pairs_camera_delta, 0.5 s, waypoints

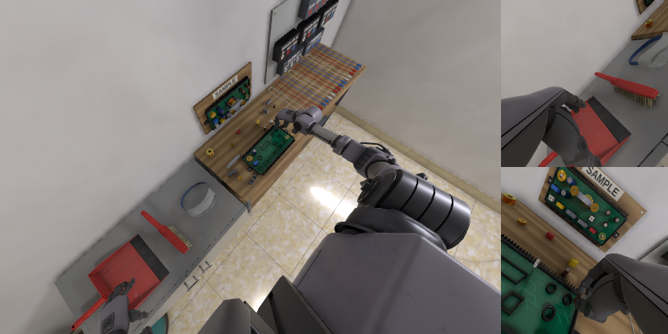R 163 -235 941, -11 26 96, -74 -67 10, 4, tips 16 36 124, 21 56 125, 5 54 125, -11 40 60, -27 38 55. L -386 448 567, -9 37 92, 63 74 -24, 96, tips 15 12 123, 26 -105 124, 5 -106 125, -16 -106 122, -40 -102 103. Base. Camera 1665, 0 -36 -93

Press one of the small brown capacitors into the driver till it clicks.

R: position x=-11 y=+11 z=-1 rotation rx=+0.9 ry=-1.2 rz=+0.5 grip=-4 thumb thumb_x=+1 thumb_y=+17 thumb_z=-6 index index_x=-1 index_y=-10 index_z=-4 middle middle_x=+0 middle_y=-10 middle_z=-5 ring ring_x=+0 ring_y=+2 ring_z=-4 little little_x=+0 little_y=+1 little_z=-3 | L: position x=+0 y=+0 z=+0
